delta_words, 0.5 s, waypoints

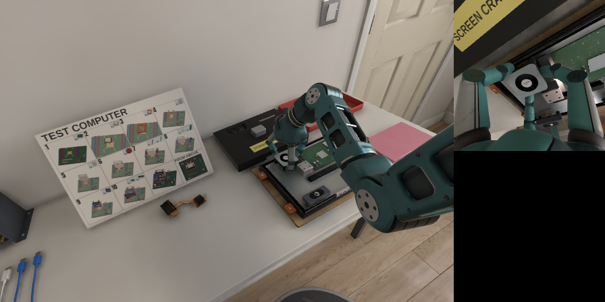R 129 515 505, -2 100 0, 83 2 -56, 54, tips 0 -38 151, 25 14 149, -35 20 151. Base. Camera 559, -9 67 74, 99 13 0

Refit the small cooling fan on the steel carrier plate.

R left 1 up 4 near 1 tipnear 1 tipright 1 close 15t499527491i478488490m533481486 B500500500
